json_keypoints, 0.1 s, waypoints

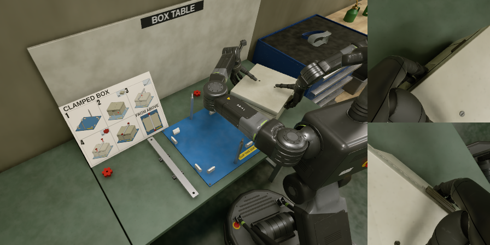R 393 -111 141, 71 31 -63, -46 -47 -75, 96, tips 15 -12 123, 20 109 123, 3 109 124, -13 106 122, -28 104 102. L 550 -4 143, -50 -64 -58, -72 -7 69, 96, tips 15 10 124, 21 -105 125, 4 -106 125, -12 -103 122, -28 -102 103. Base. Camera -266 693 943, 62 -25 -75, -36 -93 1
{"right": {"points": [307.1, -148.1, 217.1, 419.5, -84.1, 185.1, 365.7, -138.2, 97.8], "thumb": [15.1, -12.1, 123.0], "index": [19.8, 109.1, 122.7], "middle": [3.2, 108.7, 124.4], "ring": [-13.2, 106.2, 121.7], "little": [-28.1, 104.4, 102.2]}, "left": {"points": [610.5, 72.4, 213.3, 508.6, -8.2, 183.6, 591.9, -0.4, 103.2], "thumb": [15.1, 9.9, 123.7], "index": [21.4, -104.5, 124.5], "middle": [3.8, -106.1, 125.3], "ring": [-12.3, -103.5, 122.2], "little": [-28.1, -102.3, 103.2]}, "base": [0.0, 0.0, 0.000]}

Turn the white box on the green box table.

{"right": {"points": [295.3, -124.5, 218.2, 414.5, -73.7, 192.0, 362.2, -117.3, 104.3], "thumb": [14.9, -12.0, 123.1], "index": [20.1, 84.8, 128.5], "middle": [3.2, 90.7, 127.4], "ring": [-12.6, 101.4, 122.8]}, "left": {"points": [603.4, 38.7, 211.1, 492.6, -25.3, 184.4, 564.0, -33.3, 109.3], "thumb": [15.1, 10.2, 124.0], "index": [21.3, -82.0, 129.1], "middle": [6.0, -79.9, 125.6], "ring": [-11.6, -92.6, 124.1]}, "base": [-0.1, 0.3, 0.000]}
